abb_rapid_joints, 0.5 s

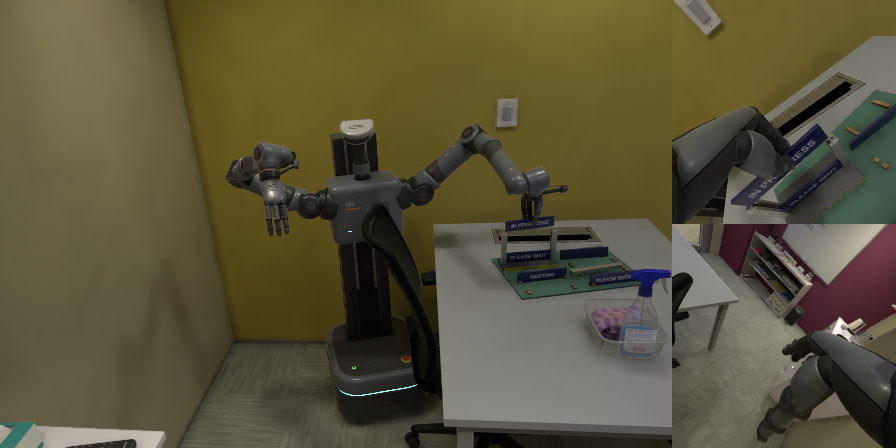R joints 22 122 14 113 114 -76 35, 481 -331 1111, 0 0 -100, 100 0 0, 96, tips 17 -13 122, 29 106 123, 6 107 125, -18 107 121. L joints -10 135 -3 98 121 -110 165, 355 565 938, -2 6 -100, 96 -27 -3, 0, tips 17 -38 124, 24 -54 126, 6 -53 124, -13 -50 121. Torso joints 457. Base. Camera 1985 -307 1722, -92 9 -39, 13 99 -9
T_ROB_R: MoveAbsJ [22.1,121.8,13.9,113.4,114.5,-76.2,34.5], vmax, fine, tool0;
T_ROB_R: g_MoveTo 96.0;
T_ROB_R: Set_thumb [16.8,-12.7,121.9];
T_ROB_R: Set_index [29.1,106.0,123.5];
T_ROB_R: Set_middle [5.6,107.0,124.6];
T_ROB_R: Set_ring [-18.0,106.8,121.1];
T_ROB_L: MoveAbsJ [-9.8,134.6,-3.2,98.0,121.4,-109.9,165.4], vmax, fine, tool0;
T_ROB_L: g_MoveTo 0.0;
T_ROB_L: Set_thumb [17.1,-37.9,123.9];
T_ROB_L: Set_index [24.1,-54.5,126.1];
T_ROB_L: Set_middle [5.6,-53.1,124.0];
T_ROB_L: Set_ring [-12.9,-50.5,121.3];
Set_torso [457.1];
Set_base [0.0,0.0,0.0];

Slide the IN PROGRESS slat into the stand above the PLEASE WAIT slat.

T_ROB_R: MoveAbsJ [22.2,121.8,13.8,113.4,114.4,-76.2,34.5], vmax, fine, tool0;
T_ROB_L: MoveAbsJ [-10.5,134.2,-3.3,99.7,120.9,-108.3,167.0], vmax, fine, tool0;
T_ROB_L: Set_thumb [23.1,-77.1,102.2];
T_ROB_L: Set_index [22.0,-28.5,114.2];
T_ROB_L: Set_middle [5.6,-45.7,120.6];
T_ROB_L: Set_ring [-11.9,-42.5,117.3];
